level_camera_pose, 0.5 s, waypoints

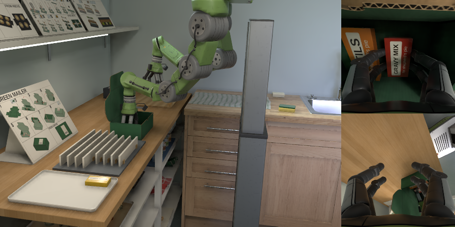R -97 418 2060, -16 99 -6, 70 7 -72, 59, tips 18 -38 146, 18 37 147, -18 38 147, -18 -37 146. L -191 576 1752, 0 100 0, -19 0 -98, 48, tips 18 32 146, 18 -32 146, -18 -32 146, -18 32 146. Base. Camera 1477, 1 27 96, 100 -2 0
R476605765484599494570507428059t500500500i500500500m500500500r500500500 L452644688500600500481500402048t500500500i500500500m500500500r500500500 B500500500

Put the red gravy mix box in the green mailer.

R476605765484599494570507428060 L452644688500600500481500402050t500501500i500499500m500499500r500501500
